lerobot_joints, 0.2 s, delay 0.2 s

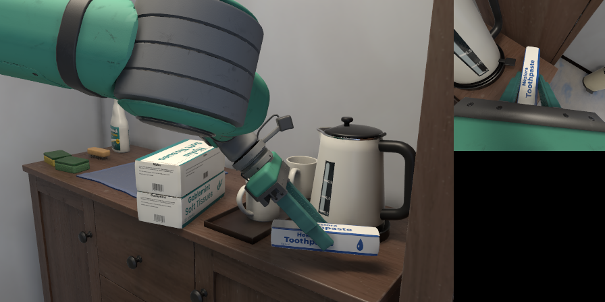R joints -23 82 -109 108 -146 89 112, 379 584 863, 61 34 -72, 48 -88 0, 42. Camera 687 -42 1187, -63 74 -25, 76 65 0
{"j1.pos": -22.6, "j2.pos": 82.4, "j3.pos": -109.3, "j4.pos": 108.3, "j5.pos": -146.0, "j6.pos": 89.1, "j7.pos": 111.8, "grip.pos": 33}

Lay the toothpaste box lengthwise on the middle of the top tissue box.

{"j1.pos": -20.0, "j2.pos": 87.6, "j3.pos": -106.9, "j4.pos": 117.1, "j5.pos": -143.0, "j6.pos": 88.4, "j7.pos": 108.4, "grip.pos": 30}
